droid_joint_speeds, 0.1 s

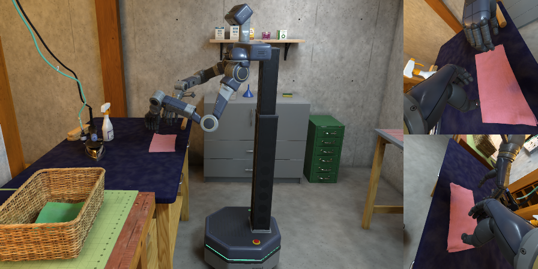R joints 39 67 -100 100 64 -46 -4, 450 -15 966, 7 0 -100, 40 92 3, 50, tips 15 14 124, 21 79 125, 4 79 125, -12 80 122, -28 82 109. L joints 29 36 -37 81 52 -86 -54, 531 133 965, 5 0 -100, -38 92 -2, 50, tips 15 -14 124, 21 -79 125, 4 -79 125, -13 -80 122, -27 -81 109. Torso joints 682. Base. Camera 210 1842 1511, 3 -95 -32, -100 -3 0

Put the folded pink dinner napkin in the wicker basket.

[-0.40, 0.03, 0.14, -0.49, 0.81, -0.05, -1.03, 0.48, 0.000, 0.000, 0.000, 0.000, 0.000, 0.000, 0.000, 0.000, 0.000, 0.000, 0.000, 0.000, 0.000, 0.000, 0.000, -0.34, 0.34, -0.04, -0.56, 0.27, -0.03, -0.37, 0.48, 0.000, 0.000, 0.000, 0.000, 0.000, 0.000, 0.000, 0.000, 0.000, 0.000, 0.000, 0.000, 0.000, 0.000, 0.000, 0.000, 0.000, 0.000, 0.00]
